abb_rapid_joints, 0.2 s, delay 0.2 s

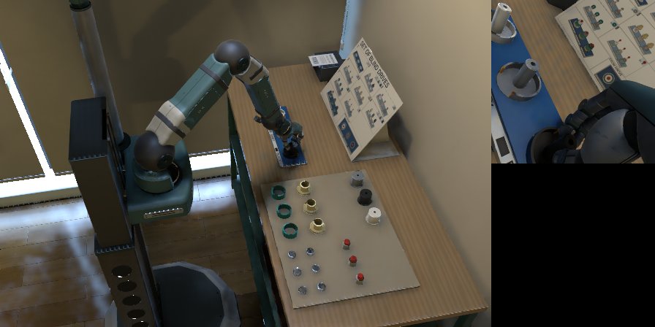R joints -28 51 108 -17 0, 546 280 58, 0 0 -100, 88 48 0, 13, tips 15 33 125, 24 62 125, 6 61 125. Torso joints 677. Base. Camera 120 -1072 1434, 13 68 -72, 98 -20 -1
MoveAbsJ [-28.5,51.0,108.5,-16.5,0.0], vmax, fine, tool0;
g_MoveTo 13.0;
Set_thumb [14.9,33.2,124.5];
Set_index [23.9,61.8,125.4];
Set_middle [6.3,60.5,124.8];
Set_torso [676.8];
Set_base [0.0,0.0,0.0];

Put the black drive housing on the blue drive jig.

MoveAbsJ [-26.9,51.5,107.9,-17.5,-0.1], vmax, fine, tool0;
g_MoveTo 40.1;
Set_thumb [14.7,15.4,124.6];
Set_index [23.9,78.7,125.5];
Set_middle [6.3,78.4,124.9];
